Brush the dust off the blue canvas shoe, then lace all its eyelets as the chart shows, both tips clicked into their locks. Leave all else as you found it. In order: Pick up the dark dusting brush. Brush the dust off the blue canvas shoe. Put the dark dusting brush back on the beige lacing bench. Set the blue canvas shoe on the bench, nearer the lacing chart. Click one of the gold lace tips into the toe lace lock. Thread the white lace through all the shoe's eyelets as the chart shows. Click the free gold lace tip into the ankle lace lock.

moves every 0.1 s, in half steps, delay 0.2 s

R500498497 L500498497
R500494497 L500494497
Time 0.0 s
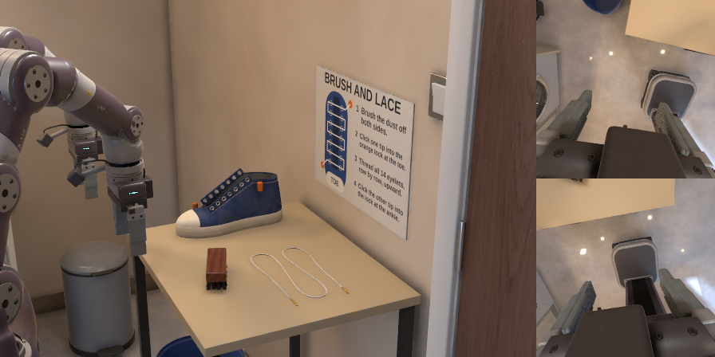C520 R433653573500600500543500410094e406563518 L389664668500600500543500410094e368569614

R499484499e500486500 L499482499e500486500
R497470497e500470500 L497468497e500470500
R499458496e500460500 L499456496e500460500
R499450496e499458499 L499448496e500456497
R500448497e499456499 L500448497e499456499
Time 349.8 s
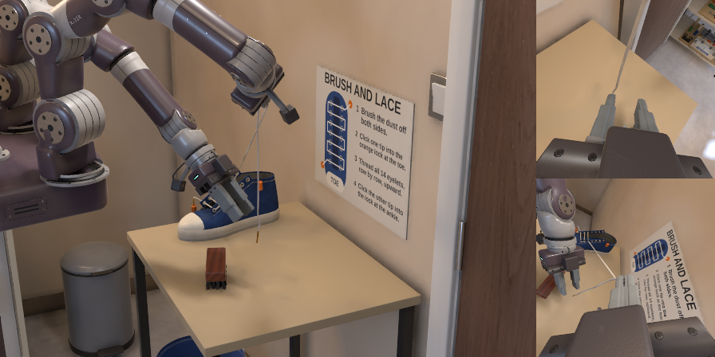C520 R496593604506549587560429536000e434537579 L485657614560571463447500415030e400572654

hold
hold
hold
hold
hold
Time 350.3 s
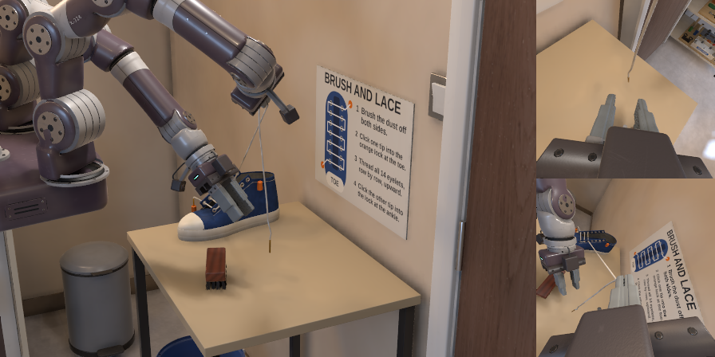C520 R496593604506549587560429536000e434537579 L485657614560571463447500415030e400572654

hold
hold
hold
hold
hold
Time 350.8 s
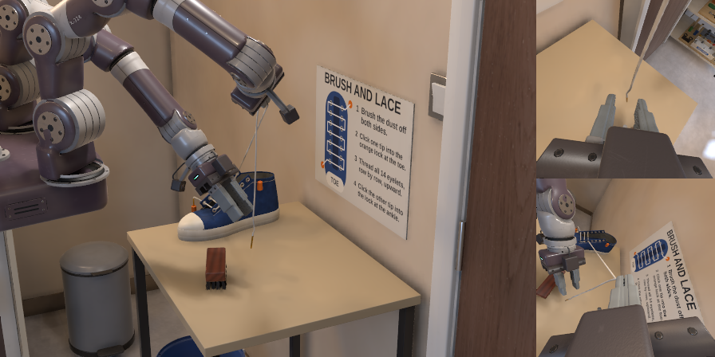C520 R496593604506549587560429536000e434537579 L485657614560571463447500415030e400572654

hold
hold
hold
hold
hold
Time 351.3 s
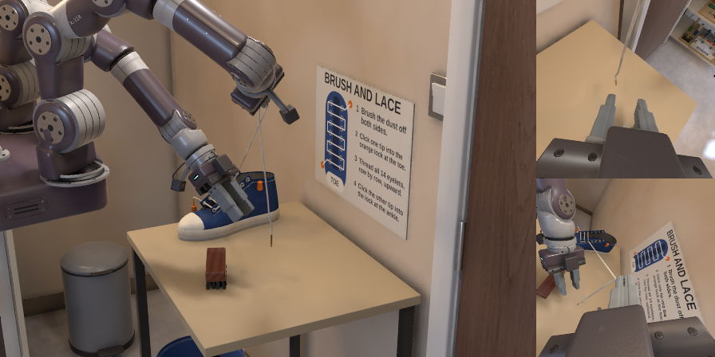C520 R496593604506549587560429536000e434537579 L485657614560571463447500415030e400572654

hold
hold
hold
hold
hold
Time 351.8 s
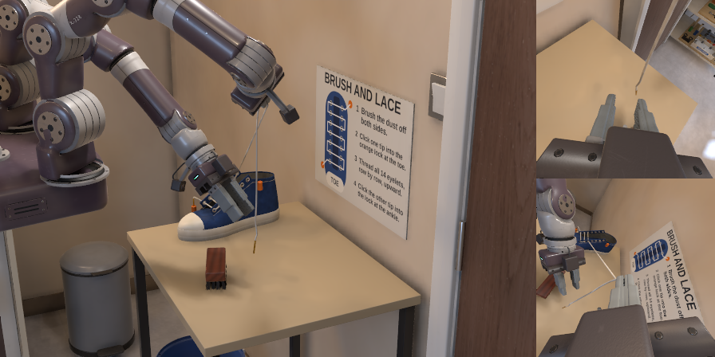C520 R496593604506549587560429536000e434537579 L485657614560571463447500415030e400572654

hold
hold
hold
hold
hold
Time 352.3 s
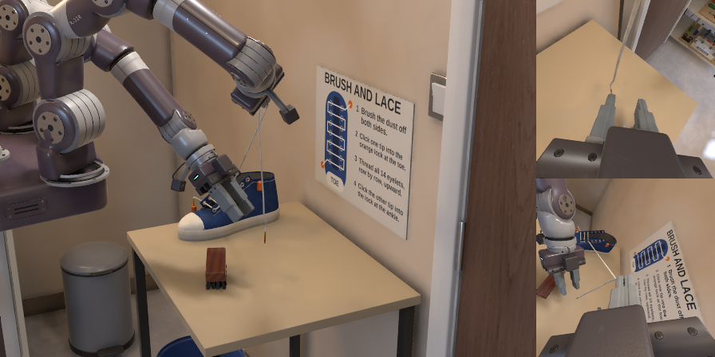C520 R496593604506549587560429536000e434537579 L485657614560571463447500415030e400572654

hold
hold
hold
hold
hold
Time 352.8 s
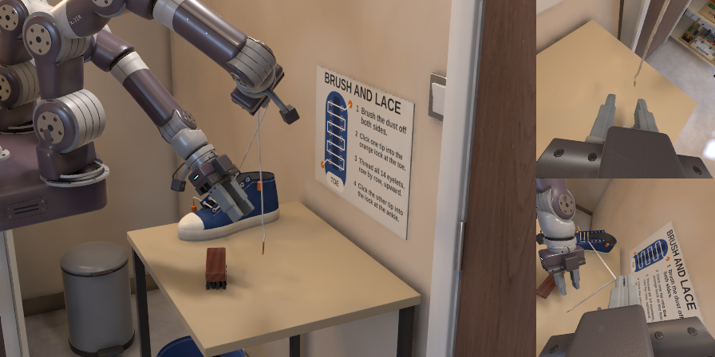C520 R496593604506549587560429536000e434537579 L485657614560571463447500415030e400572654

hold
hold
hold
hold
hold
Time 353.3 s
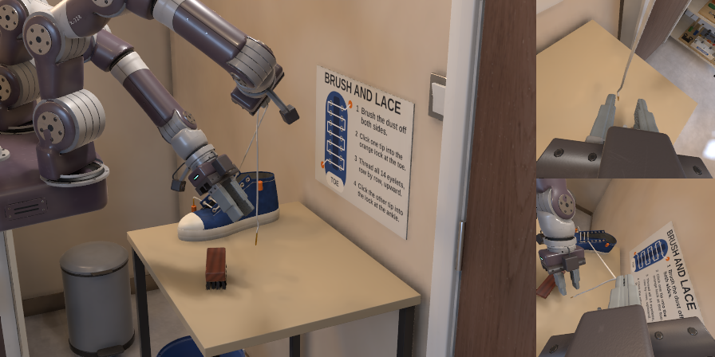C520 R496593604506549587560429536000e434537579 L485657614560571463447500415030e400572654

hold
hold
hold
hold
hold
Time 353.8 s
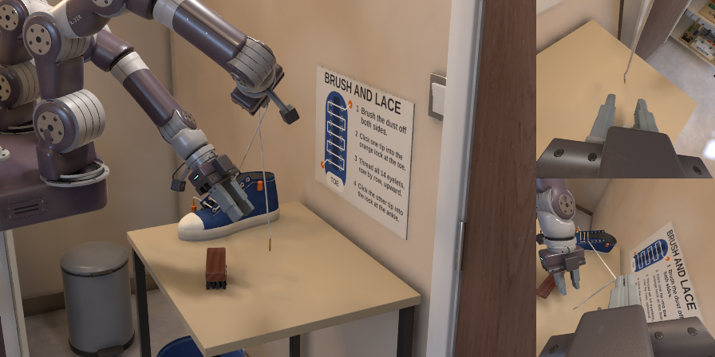C520 R496593604506549587560429536000e434537579 L485657614560571463447500415030e400572654

hold
hold
hold
hold
hold
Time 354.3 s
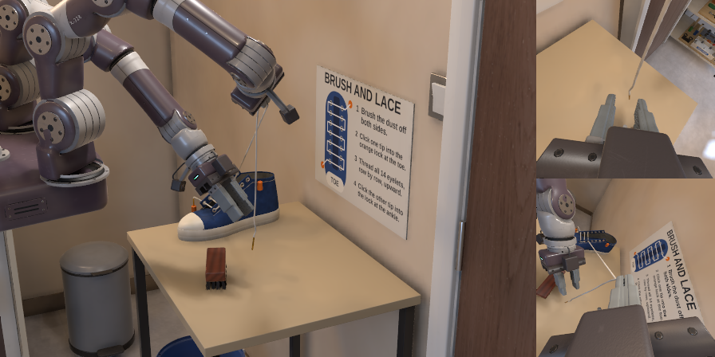C520 R496593604506549587560429536000e434537579 L485657614560571463447500415030e400572654

hold
hold
hold
hold
hold
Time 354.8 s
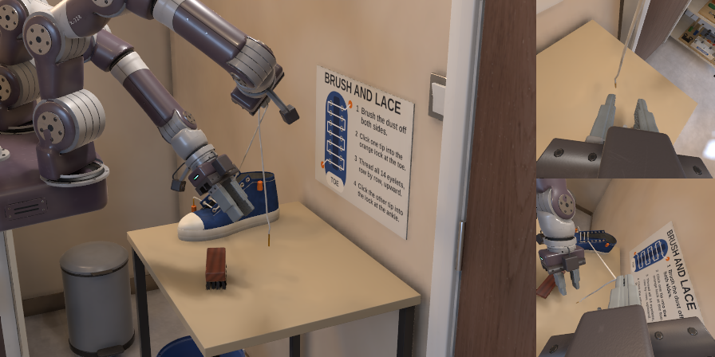C520 R496593604506549587560429536000e434537579 L485657614560571463447500415030e400572654

hold
hold
hold
hold
hold
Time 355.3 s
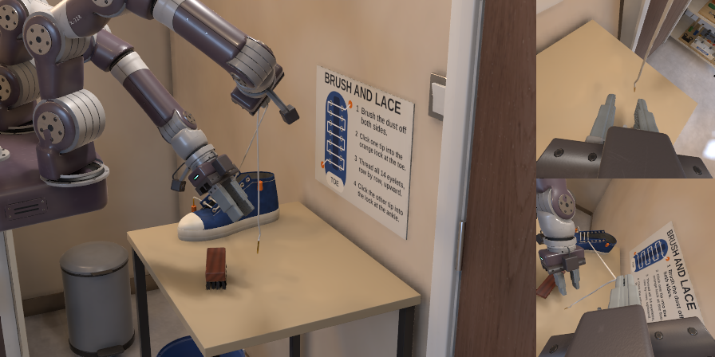C520 R496593604506549587560429536000e434537579 L485657614560571463447500415030e400572654

hold
hold
hold
hold
hold
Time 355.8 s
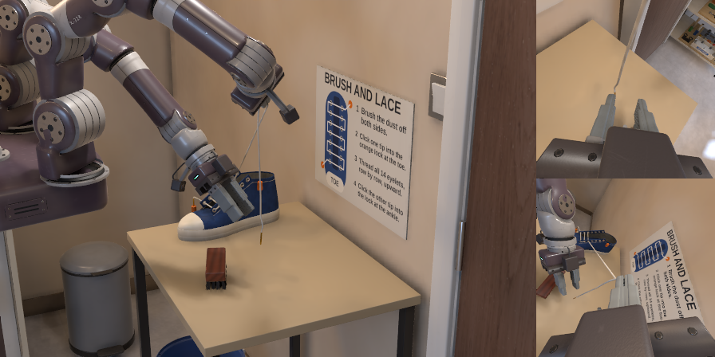C520 R496593604506549587560429536000e434537579 L485657614560571463447500415030e400572654

hold
hold
hold
hold
hold
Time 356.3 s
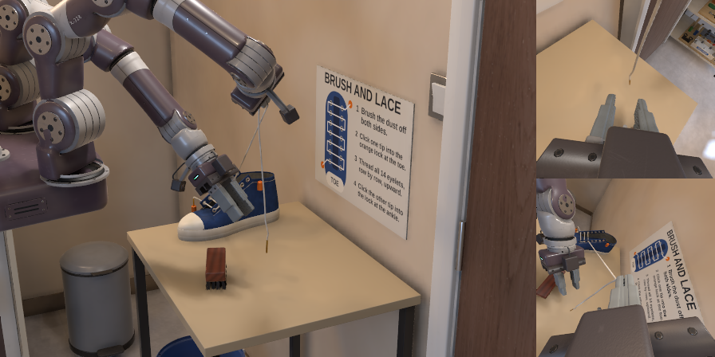C520 R496593604506549587560429536000e434537579 L485657614560571463447500415030e400572654

hold
hold
hold
hold
hold
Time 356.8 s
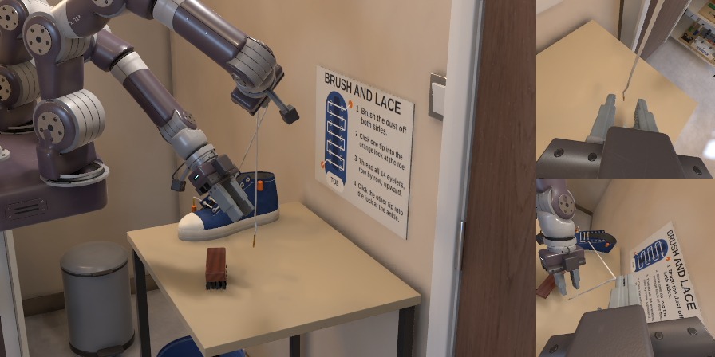C520 R496593604506549587560429536000e434537579 L485657614560571463447500415030e400572654

hold
hold
hold
hold
hold
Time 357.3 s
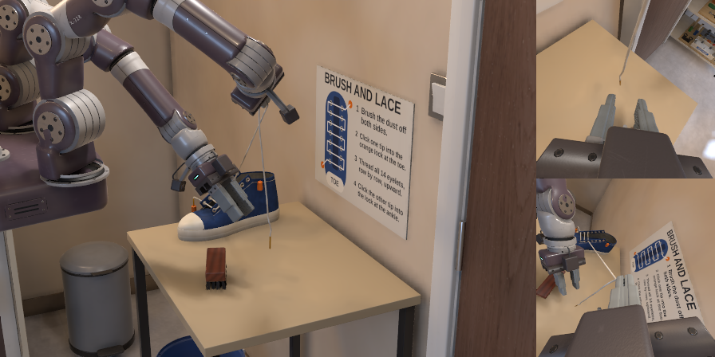C520 R496593604506549587560429536000e434537579 L485657614560571463447500415030e400572654

hold
hold
hold
hold
hold
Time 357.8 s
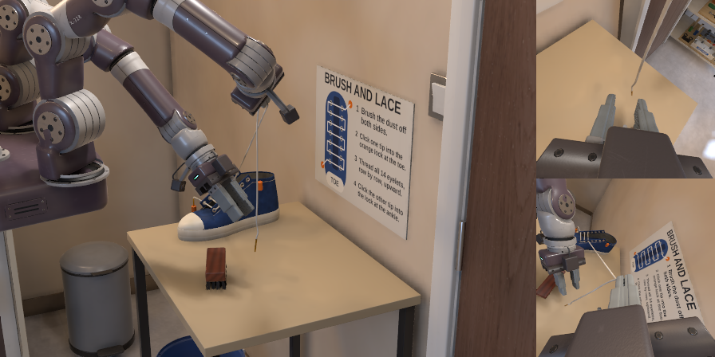C520 R496593604506549587560429536000e434537579 L485657614560571463447500415030e400572654

hold
hold
hold
hold
hold
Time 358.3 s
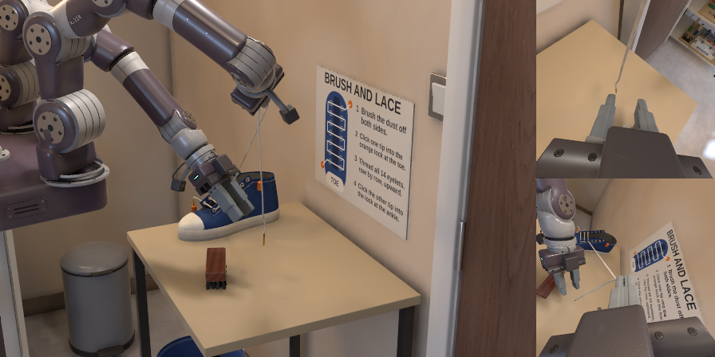C520 R496593604506549587560429536000e434537579 L485657614560571463447500415030e400572654

hold
hold
hold
hold
hold
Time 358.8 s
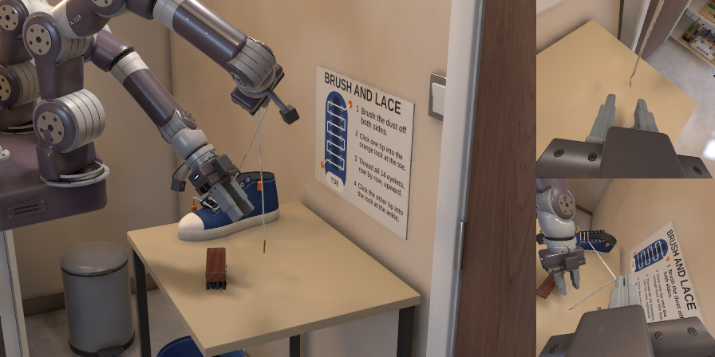C520 R496593604506549587560429536000e434537579 L485657614560571463447500415030e400572654

hold
hold
hold
hold
hold
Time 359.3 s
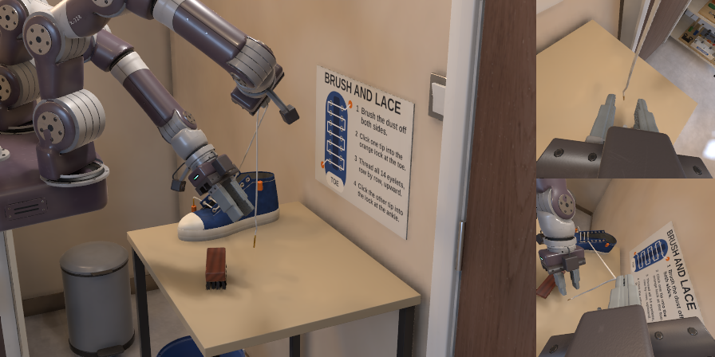C520 R496593604506549587560429536000e434537579 L485657614560571463447500415030e400572654

hold
hold
hold
hold
hold
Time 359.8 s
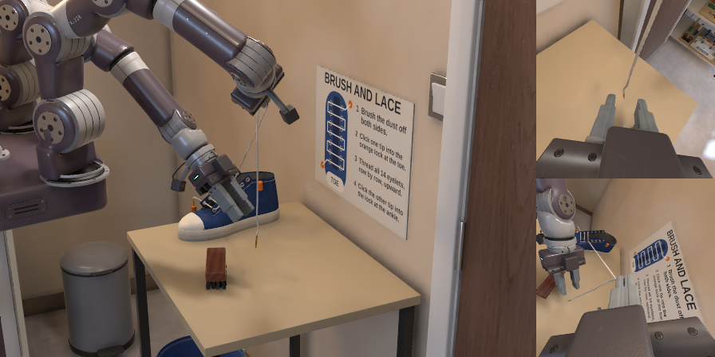C520 R496593604506549587560429536000e434537579 L485657614560571463447500415030e400572654

hold
hold
hold
hold
hold
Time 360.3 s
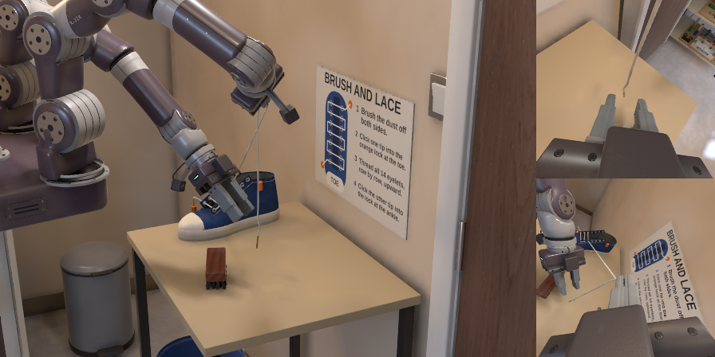C520 R496593604506549587560429536000e434537579 L485657614560571463447500415030e400572654

hold
hold
hold
hold
hold
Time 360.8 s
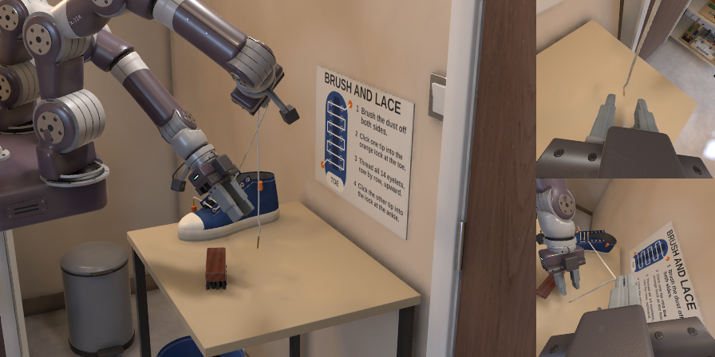C520 R496593604506549587560429536000e434537579 L485657614560571463447500415030e400572654

hold
L510490493
L523484486
L526486483
L523490483
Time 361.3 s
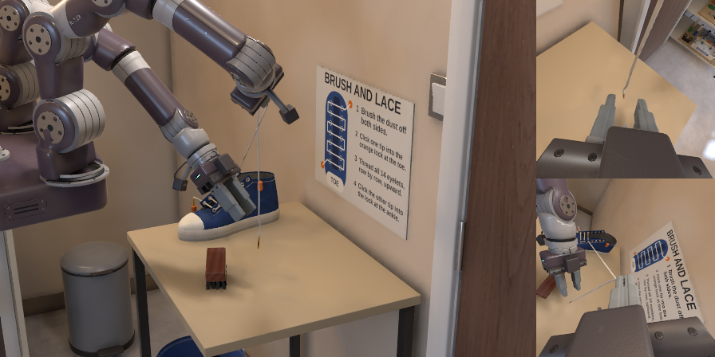C520 R495593604506549587560429536000e434537579 L487656613560571463447500415030e401571654

L520494486
L518496487
L518498487
L517498489
L510498493
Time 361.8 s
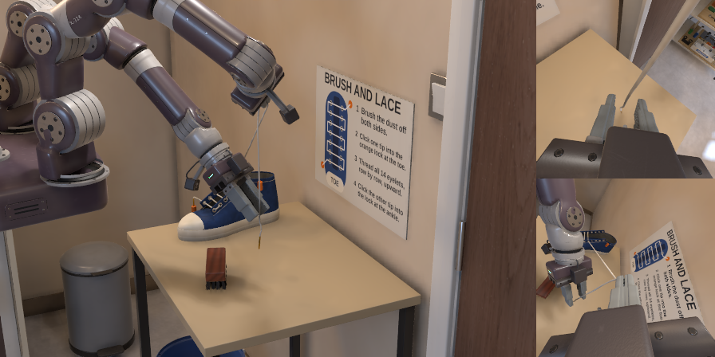C520 R496593604506549587560429536000e434537579 L494655609559571463447500416030e408570650

hold
hold
L496496501499500499481
hold
hold
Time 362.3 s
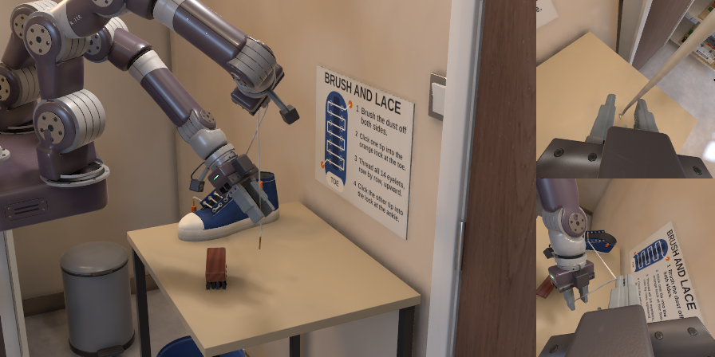C520 R496593604506549587560429536000e434537579 L496655608560571463447500415030e411570649

hold
L497498500500500500496
hold
hold
hold
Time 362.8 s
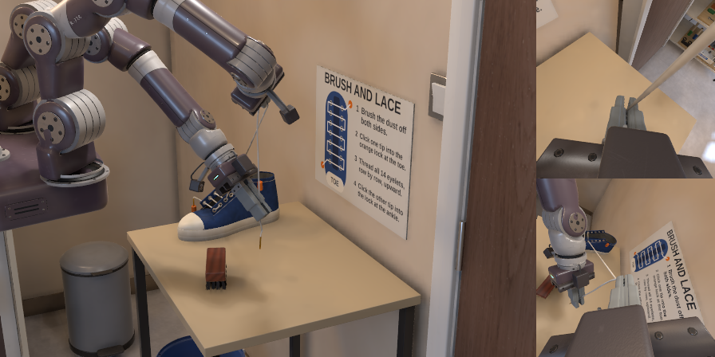C520 R496593604506549587560429536000e434537579 L496655607560571462447500415006e410571649

hold
hold
hold
hold
hold
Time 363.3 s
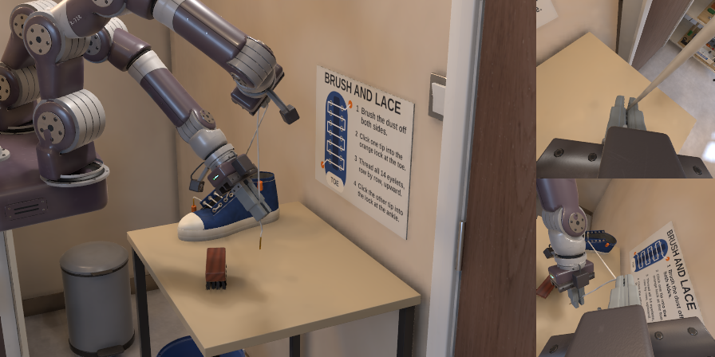C520 R496593604506549587560429536000e434537579 L496655607560571462447500415006e410570649

hold
hold
hold
hold
hold
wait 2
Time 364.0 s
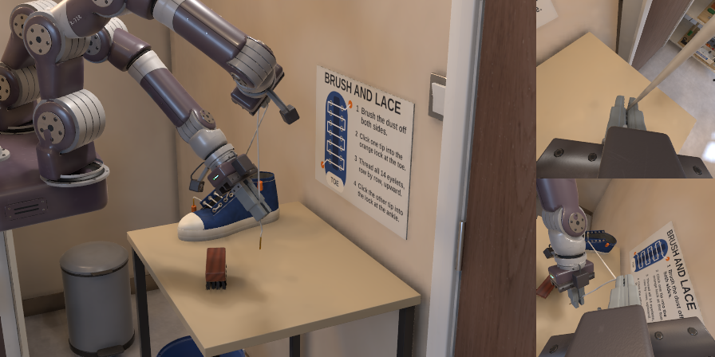C520 R496593604506549587560429536000e434537579 L496655607560571462447500415006e410570649

hold
hold
hold
hold
hold
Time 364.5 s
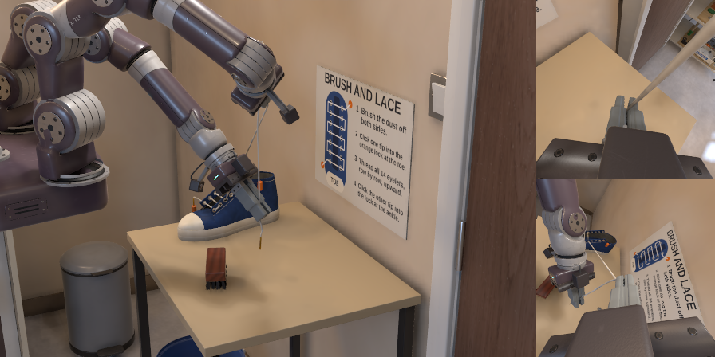C520 R496593604506549587560429536000e434537579 L496655607560571462447500415006e410570649

hold
hold
hold
hold
hold
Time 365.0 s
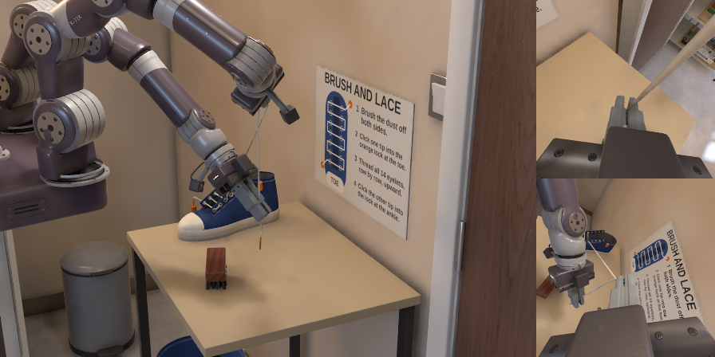C520 R496593604506549587560429536000e434537579 L496655607560571462447500415006e410570649

hold
hold
hold
hold
hold
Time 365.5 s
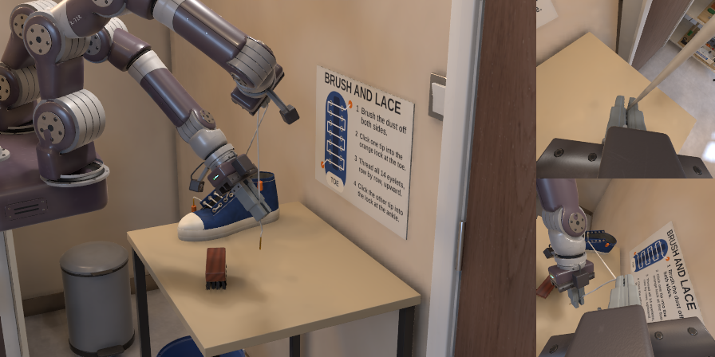C520 R496593604506549587560429536000e434537579 L496655607560571462447500415006e410570649

hold
hold
hold
hold
hold
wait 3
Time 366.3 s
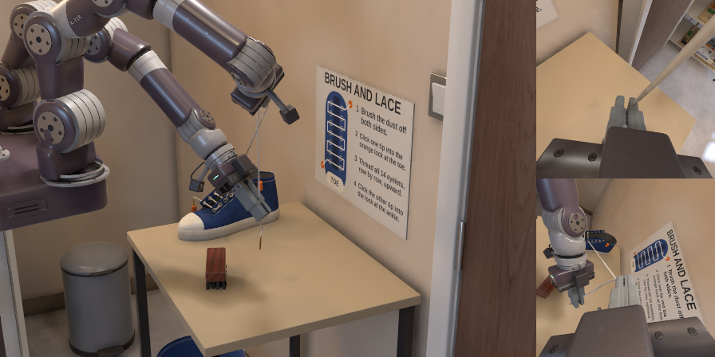C520 R496593604506549587560429536000e434537579 L496655607560571462447500415006e410570649

hold
hold
hold
hold
hold
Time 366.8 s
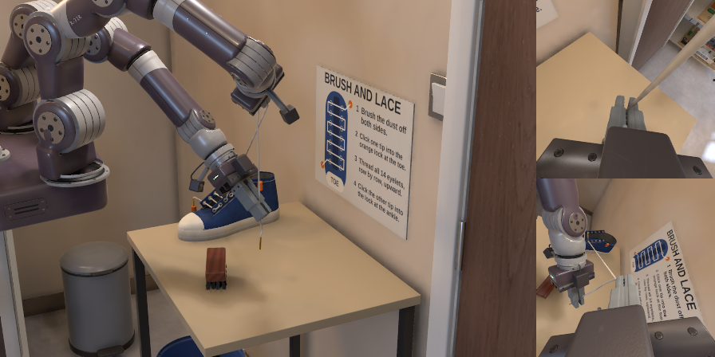C520 R496593604506549587560429536000e434537579 L496655607560571462447500415006e410570649

hold
hold
hold
hold
hold
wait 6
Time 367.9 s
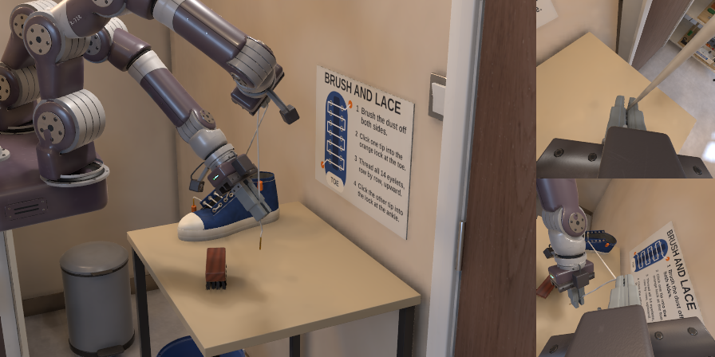C520 R496593604506549587560429536000e434537579 L496655607560571462447500415006e410570649

hold
hold
L497496503
hold
hold
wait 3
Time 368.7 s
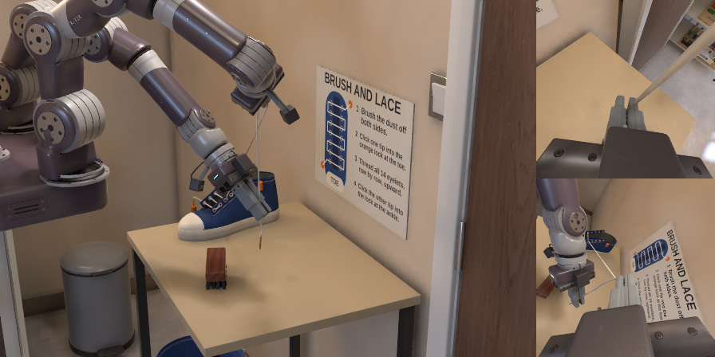C520 R496593604506549587560429536000e434537579 L496655608560571462447500415006e410570649

hold
R507516507493522516500
R518534516486546531500 L496498504
R520540520484556535500 L489500520500502500500
R520538520488558534500 L480500537
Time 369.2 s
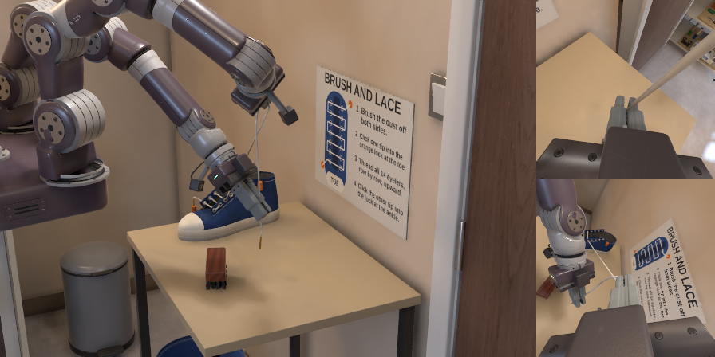C520 R497594605509551585566432533000e433536580 L496655608560571462447500415006e410570649

R521540519491562531500 L476504544500504500500
R523540517494564528500 L477504545
R523540517500566525500 L476504544500504500500
R523540517504566521500 L477504542
R523540517508566517500 L477504545500502500500
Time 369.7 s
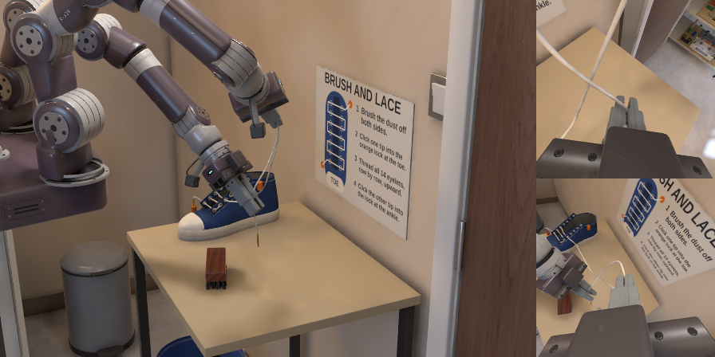C520 R503606610534564568591459494000e426533586 L491656616559571461445500417006e406570655

R523540517513566513500 L477504545501504499500
R523538517517566509500 L477504545
R521540516520566506500 L477504545501502501500
R520540514523564503500 L477502542501504501500
R518542516525562500500 L478504541500504500500
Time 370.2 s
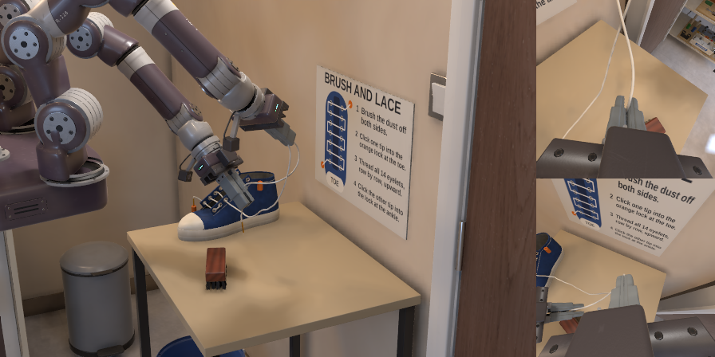C520 R511617615559565547575477438000e423534591 L485657628558571459442501418006e401571662

R515542516528558497500 L478504544
R514544514528554495500e510522516 L477504545500502500500e494490523
R510552516517534497500 L476504544500504500500e501484521
R507562518503510503500 L478504544500504500500e501486521
R507568521499498507500 L478502544
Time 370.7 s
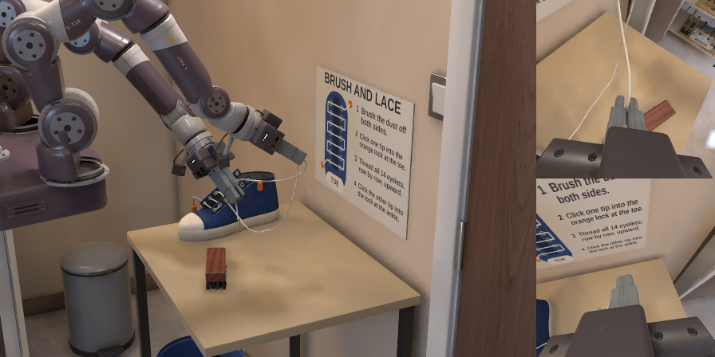C520 R516628620579557524531498405000e428542597 L480658640557571458440501420006e397569668

R503568523497496508500 L477504542501502501500
R500566523497496508500 L484502527
R500566523497494508500 L493500510500502500500
R501568521497494508500
R501568521497494508500
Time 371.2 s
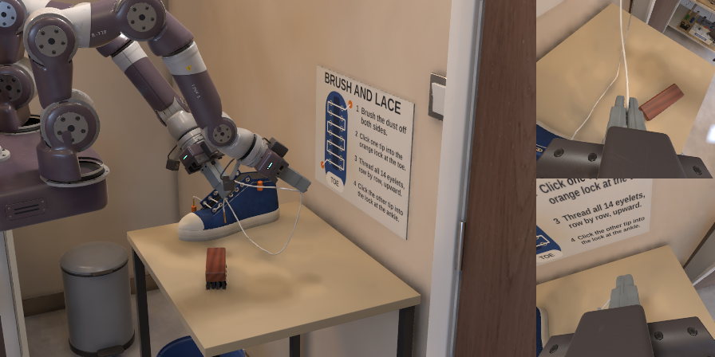C520 R519647625576562522528500404000e440552602 L474659650556571457438501422006e396567673

R500568523497494508500
R500568523497494508500
R501566521497494508500
R501564521499494507500
R500540514
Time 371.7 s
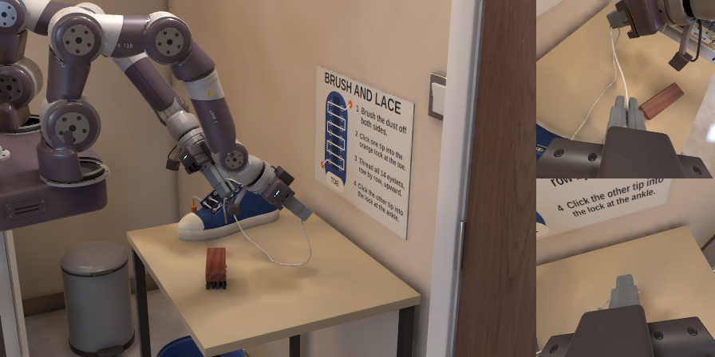C520 R520666631569568524533500406000e450564607 L474660651555571456437501422006e396567673

R497514506
R497500500500500500500 L497496500
hold
hold
hold
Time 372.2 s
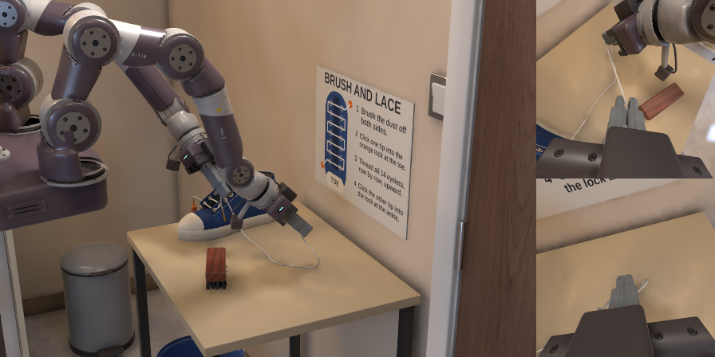C520 R520675634566571526535501406000e454571610 L475660650555571456437501422006e396567673

hold
hold
hold
hold
hold
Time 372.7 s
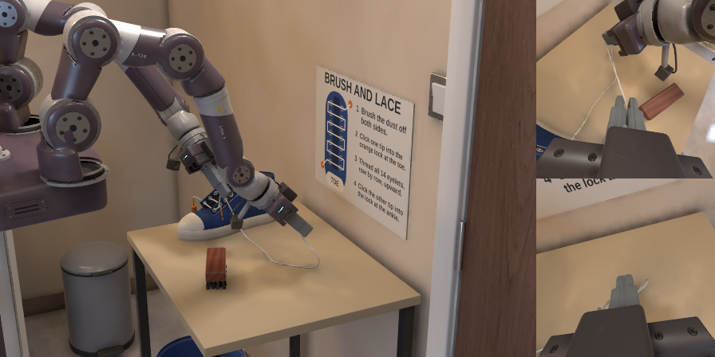C520 R520675634566571526535501406000e454571610 L475660650555571456437501422006e396567673

hold
hold
R497498500499500499524
hold
hold
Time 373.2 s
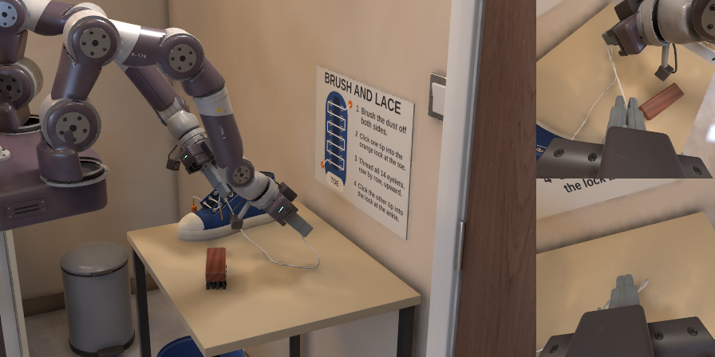C520 R520675634566571526535501406000e454571610 L475660650555571456437501422006e396567673

hold
R497494500499500501500
R479464493497500508500
R458432486494500514500
R455440486493500521500
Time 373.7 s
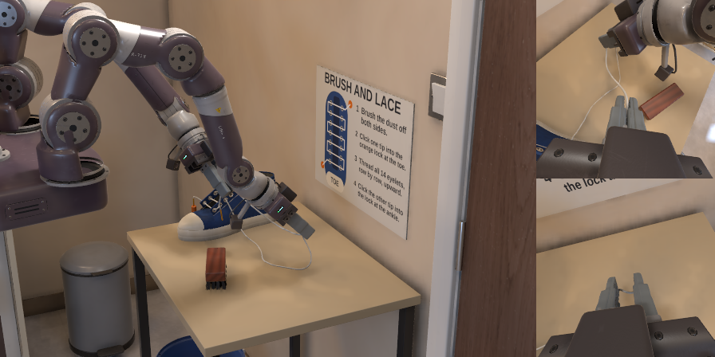C520 R520675634566571525535500406024e454571610 L475659650555571456437501422006e396567673

R466468491488500528500
R473484493487500532500
R475484494488500534500
R479482493490500530500
R480484494491498523500
